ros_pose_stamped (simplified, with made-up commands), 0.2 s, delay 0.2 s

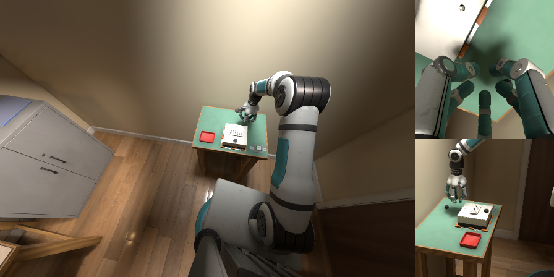R 662 142 85, 1 0 -100, 97 -25 1, 31, tips 0 -24 146, 22 -7 147, 14 19 146, -14 19 146, -22 -7 147. Camera 7 209 834, 48 16 -86, 31 -95 0
pose: {position: {x: 0.6616, y: 0.1425, z: 0.0849}, orientation: {x: 0.791, y: 0.612, z: 0.001, w: 0.003}}
gripper: {position: 0.0309}
thumb: {thumb_x: 0.0000, thumb_y: -0.0235, thumb_z: 0.1462}
index: {index_x: 0.0217, index_y: -0.0069, index_z: 0.1465}
middle: {middle_x: 0.0137, middle_y: 0.0192, middle_z: 0.1463}
ring: {ring_x: -0.0137, ring_y: 0.0188, ring_z: 0.1464}
little: {little_x: -0.0222, little_y: -0.0069, little_z: 0.1466}

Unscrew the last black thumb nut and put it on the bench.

pose: {position: {x: 0.6010, y: 0.1541, z: 0.1013}, orientation: {x: 0.969, y: 0.246, z: 0.001, w: 0.003}}
gripper: {position: 0.0322}
thumb: {thumb_x: 0.0000, thumb_y: -0.0246, thumb_z: 0.1464}
index: {index_x: 0.0224, index_y: -0.0070, index_z: 0.1469}
middle: {middle_x: 0.0143, middle_y: 0.0198, middle_z: 0.1466}
ring: {ring_x: -0.0144, ring_y: 0.0197, ring_z: 0.1469}
little: {little_x: -0.0230, little_y: -0.0070, little_z: 0.1470}
